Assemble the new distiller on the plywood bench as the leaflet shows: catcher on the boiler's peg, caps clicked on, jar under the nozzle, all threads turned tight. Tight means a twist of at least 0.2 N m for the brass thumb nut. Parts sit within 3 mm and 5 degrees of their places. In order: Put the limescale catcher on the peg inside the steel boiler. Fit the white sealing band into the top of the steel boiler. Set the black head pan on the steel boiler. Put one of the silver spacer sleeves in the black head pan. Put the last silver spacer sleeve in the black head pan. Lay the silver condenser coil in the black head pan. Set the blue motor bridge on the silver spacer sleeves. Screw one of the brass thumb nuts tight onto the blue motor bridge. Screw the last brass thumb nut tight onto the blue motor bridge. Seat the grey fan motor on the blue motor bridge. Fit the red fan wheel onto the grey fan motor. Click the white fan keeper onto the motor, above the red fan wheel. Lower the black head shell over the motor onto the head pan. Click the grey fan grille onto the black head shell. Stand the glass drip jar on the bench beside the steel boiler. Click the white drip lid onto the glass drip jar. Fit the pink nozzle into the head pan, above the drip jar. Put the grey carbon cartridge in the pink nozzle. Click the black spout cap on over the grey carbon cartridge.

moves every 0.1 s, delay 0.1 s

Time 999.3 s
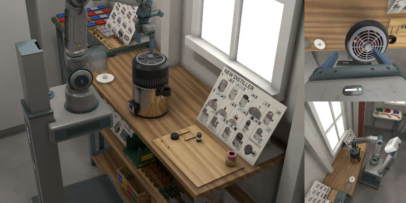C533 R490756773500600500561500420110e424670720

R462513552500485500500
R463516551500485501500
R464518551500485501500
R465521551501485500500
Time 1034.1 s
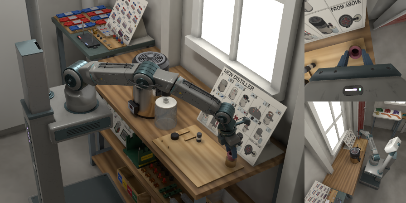C533 R592824648523597509538500408040e499739670

R499471501
R495454506500497500500
R488450513500494500500
R477453525500487500500
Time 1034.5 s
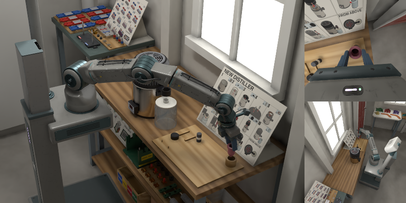C533 R590808650523597510542499409040e496728671

R466464537500480501500
R459471546501475501500
R457474549501474501500e465454504
R456474549501474501500
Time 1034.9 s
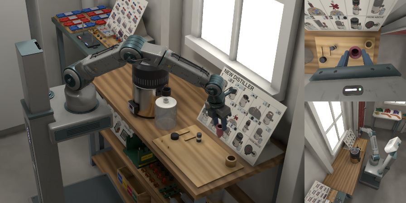C533 R577796664519597515565499424040e486712673

R456474549501474501500
R456474549500473501500
R456474548500473501500
R456474548501474501500
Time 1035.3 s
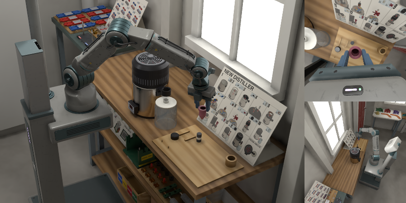C533 R556784686511597521590499457040e469692679

R456475548501474501500
R456474548501474501500
R457474549501473501500
R457474548500473501500
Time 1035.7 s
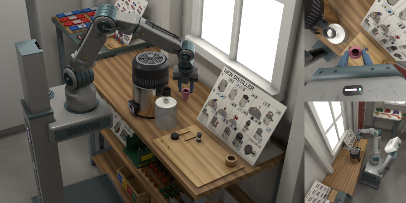C533 R538773705503597524600499492040e455681687

R458476546500475501500
R463482540501478501500e475487521
R471492531501483501500e483492514
R484507518501489501500
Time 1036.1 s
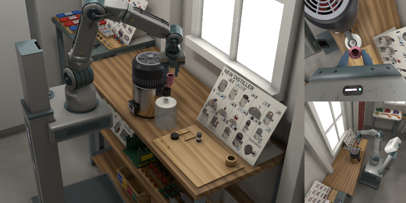C533 R522766721495597524597500522040e445675697

R493516509
R498514503500498500500
hold
hold
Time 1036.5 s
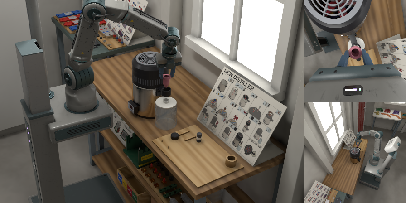C533 R520771724493597523596500527040e446676696

hold
hold
hold
R502509501501500500500
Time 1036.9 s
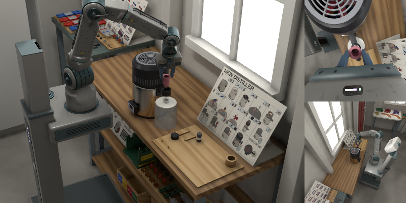C533 R520771724493597523596500527040e446676696

R503518502
R503520501
R501515501
R499511500
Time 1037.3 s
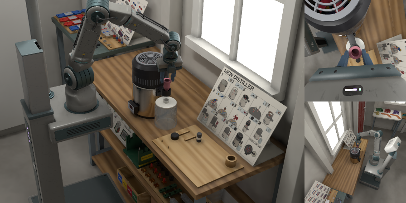C533 R521777724493597524596500527040e449677694

R500511500
R500514500
R500517500
R500516500
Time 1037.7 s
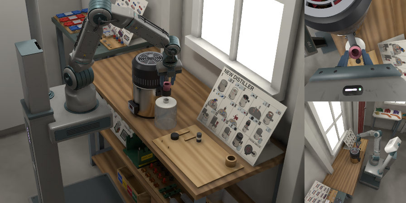C533 R521783724493597524596500527040e453679691

R500512500
R500507501
hold
hold
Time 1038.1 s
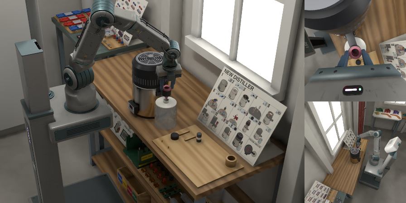C533 R521787724493597524596500527040e455680690

R500501500500500500511
hold
hold
hold
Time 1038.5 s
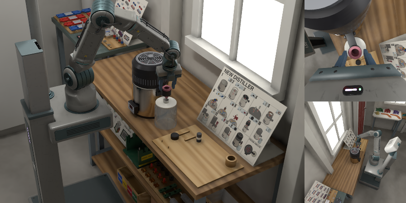C533 R521787724494597524596500527051e455680690

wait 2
R501486499
R503475497
R511477489498502500500
R521490480496504499500
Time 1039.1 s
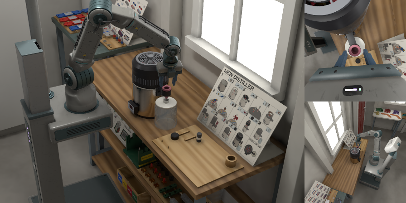C533 R522780723494597524596500527051e452679692

R533510469494506499500
R539527463493506499500
R541539461492507499500
R541544461492507498500
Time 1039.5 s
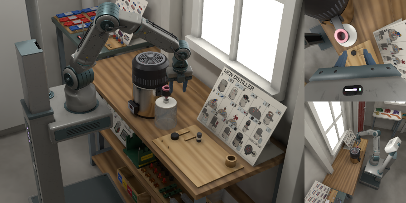C533 R538788709497599515598501518051e464686686

R539545461492507498500
R539546462492507498500
R537546464492506499500
R533545469493505499500
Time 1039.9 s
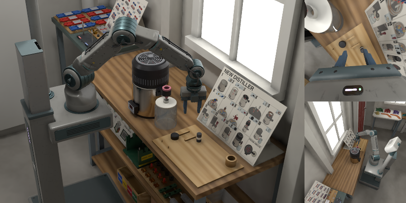C533 R552805695499600506600500509051e477696683

R521539479495504499500
R511531489
R503517496
hold
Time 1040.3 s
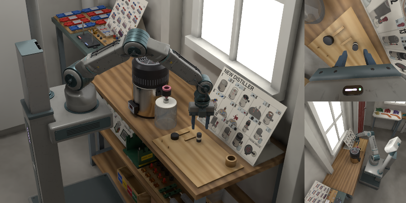C533 R560820688499600500600501504051e489709681

R500500500
hold
hold
hold
R499510501499500500488
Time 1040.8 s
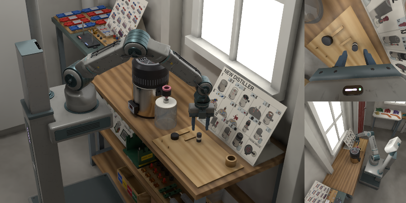C533 R560820688500600500600500504051e489709681

R499519502
R499523502500500500500
R499518501
R499510500
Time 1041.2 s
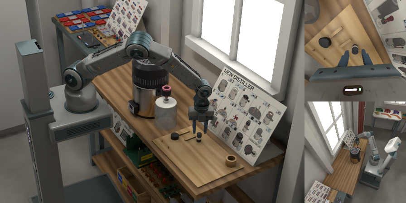C533 R560827688500600500600500504039e492712682

R500504500
R500501500
hold
R500500500500500500470
